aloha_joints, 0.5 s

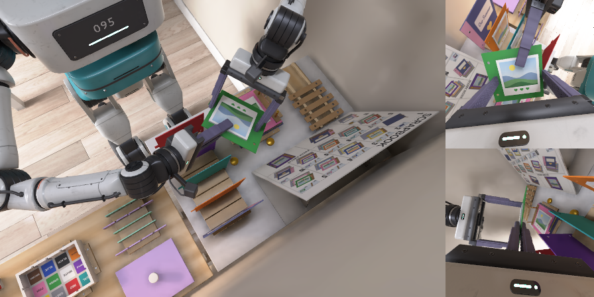R joints 71 26 -70 92 120 -48 40, 450 128 216, -12 92 -36, 4 -36 -93, 5. L joints 99 56 -82 109 111 -84 -4, 434 171 210, 4 -37 -93, -85 -50 16, 122. Torso joints 282. Base. Camera 664 -62 859, -25 22 -94, 57 82 4
[1.729, 0.986, -1.430, 1.896, 1.931, -1.470, -0.063, 0.96, 1.235, 0.458, -1.230, 1.613, 2.099, -0.831, 0.692, 0.04, 0.282, 0.000, 0.000, 0.000]

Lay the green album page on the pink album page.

[1.727, 0.986, -1.431, 1.897, 1.928, -1.467, -0.061, 0.74, 1.234, 0.458, -1.229, 1.614, 2.101, -0.828, 0.691, 0.00, 0.282, 0.000, 0.000, 0.000]
